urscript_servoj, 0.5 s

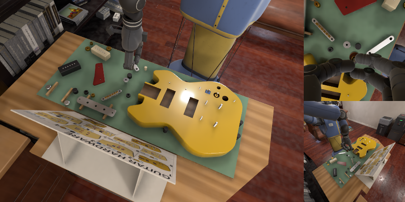R joints 127 25 -120 108 -68 27 -34, 725 -87 117, 1 0 -100, -92 -40 0, 0, tips 0 -10 158, 15 10 160, -15 2 157. Torso joints 549. Base. Camera 1154 243 716, -47 -24 -85, -56 82 8
servoj([2.2109, 0.4359, -2.0877, 1.8836, -1.1876, 0.4681, -0.5892])
rq_move(255)
set_thumb([0.000, -0.010, 0.158])
set_index([0.015, 0.010, 0.160])
set_middle([-0.015, 0.002, 0.157])
set_torso([0.549])
set_base([0.000, 0.000, 0.0000])

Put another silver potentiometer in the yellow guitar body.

servoj([2.1812, 0.2519, -1.9847, 1.8733, -1.1689, 0.4923, -0.4263])
set_thumb([0.000, -0.002, 0.153])
set_index([0.015, -0.001, 0.154])
set_middle([-0.015, 0.001, 0.155])
set_torso([0.550])
set_base([0.000, 0.000, -0.0003])
